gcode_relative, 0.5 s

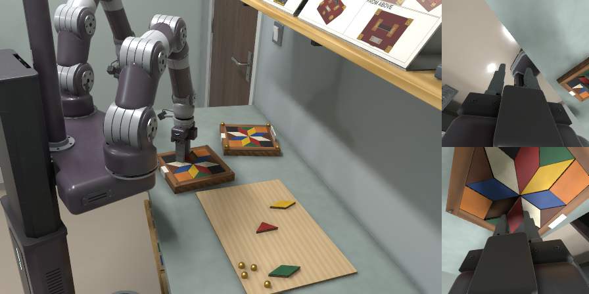R 366 49 44, 0 0 -100, -84 -55 0, 34. L 325 370 159, 1 0 -100, 30 -95 1, 42. Base. Camera -314 -972 756, 56 67 -48, 79 -61 6

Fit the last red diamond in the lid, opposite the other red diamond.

T1 G91 G1 X-1.5 Y1.8 Z-0.6 A0.3 B0.3 C0.0 S44.1
